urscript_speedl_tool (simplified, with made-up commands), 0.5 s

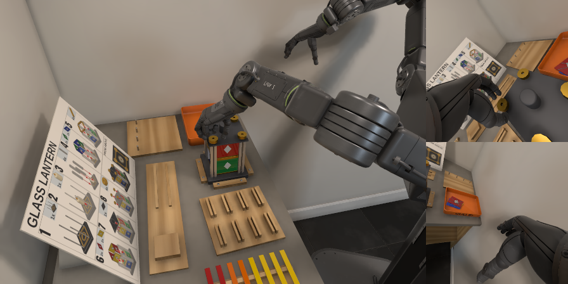R 283 445 961, 0 100 -1, -85 0 53, 81, tips 13 -10 103, 18 89 104, 3 90 105, -11 90 102, -24 88 86. L -1 524 663, 0 100 0, 99 0 -10, 35, tips 13 -15 104, 20 -63 105, 5 -63 105, -9 -34 55, -18 -33 50. Base. Camera 695, -1 64 77, 100 1 0

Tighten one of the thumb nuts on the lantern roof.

right: speedl(in_tool([0.001, 0.000, 0.000, 0.00, 0.00, 0.00]), a=5)
right: rq_move(0)
right: set_thumb([0.000, 0.000, 0.000])
right: set_index([0.000, 0.000, 0.000])
right: set_middle([0.000, 0.000, 0.000])
right: set_ring([0.000, 0.000, 0.000])
right: set_little([0.000, 0.000, 0.000])
left: speedl(in_tool([-0.001, 0.001, 0.007, 0.00, 0.00, 0.00]), a=5)
left: rq_move(143)
left: set_thumb([0.000, 0.000, 0.000])
left: set_index([0.000, 0.000, 0.000])
left: set_middle([0.000, 0.000, 0.000])
left: set_ring([0.000, 0.000, 0.000])
left: set_little([0.000, 0.000, 0.000])
set_base([0.000, 0.000, 0.000])
